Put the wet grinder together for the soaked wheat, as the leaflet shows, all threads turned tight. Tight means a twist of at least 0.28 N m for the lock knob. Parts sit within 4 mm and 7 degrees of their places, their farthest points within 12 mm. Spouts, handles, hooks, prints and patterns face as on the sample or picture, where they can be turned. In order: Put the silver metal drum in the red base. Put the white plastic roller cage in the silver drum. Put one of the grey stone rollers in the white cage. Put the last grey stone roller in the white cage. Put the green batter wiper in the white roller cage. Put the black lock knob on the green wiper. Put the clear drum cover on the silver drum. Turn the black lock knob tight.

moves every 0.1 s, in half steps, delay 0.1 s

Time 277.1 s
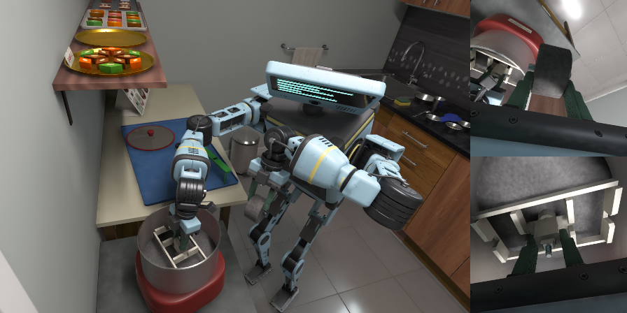C535 R474691399487599490559500420033e481634481 L534649408485597480581500441046e602605371

R500500500
hold
R500500500500500500511
hold
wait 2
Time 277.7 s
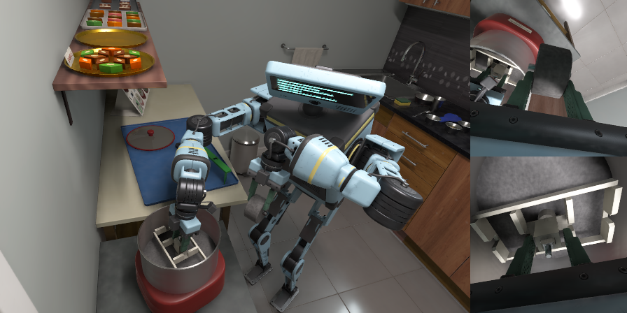C535 R474691399487599490559500420044e481634481 L534649408485597480581500441046e602605371

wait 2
R500498502
R500484502
R500464500
R502444500
R502432502
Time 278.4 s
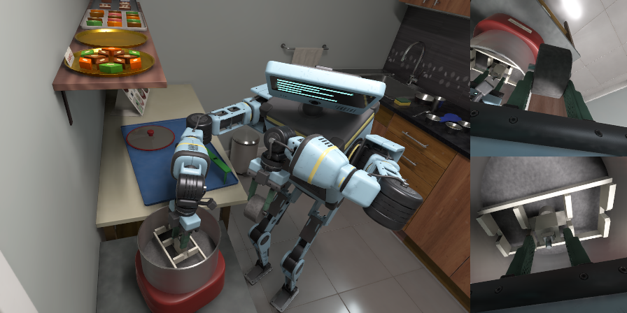C535 R474686399487599490559500420044e480632481 L534649408485597480581500441046e602605371

R500424506
R501424516 L498496500
R501438542 L482498493500504500500
R499458570 L463500483498506502500
